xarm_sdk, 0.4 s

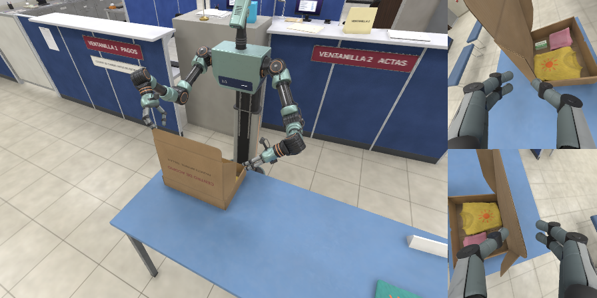R 685 -144 477, 37 55 -75, 93 -21 30, 44, tips 0 -32 146, 12 30 146, -12 30 146. L 627 304 351, 29 -74 -61, -91 0 -42, 30, tips 0 24 146, 12 -23 147, -12 -23 147. Base. Camera 1334 559 1122, -65 -35 -67, -46 89 -2
right.set_servo_cartesian([684.5, -143.7, 476.5, 158.2, -35.9, 90.3])
right.set_gripper_position(299)
right.move_thumb(0.0, -31.5, 145.5)
right.move_index(11.5, 29.8, 146.3)
right.move_middle(-11.5, 30.1, 146.4)
left.set_servo_cartesian([627.3, 303.5, 351.1, -145.1, -42.2, -115.0])
left.set_gripper_position(205)
left.move_thumb(0.0, 24.4, 145.9)
left.move_index(11.5, -22.9, 147.0)
left.move_middle(-11.5, -23.3, 146.8)
base.move(0.0, 0.0, 0.0)

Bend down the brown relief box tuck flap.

right.set_servo_cartesian([686.3, -143.8, 475.1, 158.3, -35.9, 90.2])
right.move_thumb(0.0, -31.3, 145.6)
right.move_index(11.5, 30.2, 146.4)
right.move_middle(-11.5, 30.4, 146.4)
left.set_servo_cartesian([628.6, 303.5, 350.3, -145.2, -42.2, -114.9])
left.set_gripper_position(203)
left.move_thumb(0.0, 24.1, 145.2)
left.move_index(11.5, -23.5, 146.5)
left.move_middle(-11.5, -23.7, 146.3)
base.move(0.0, -0.2, 0.0)
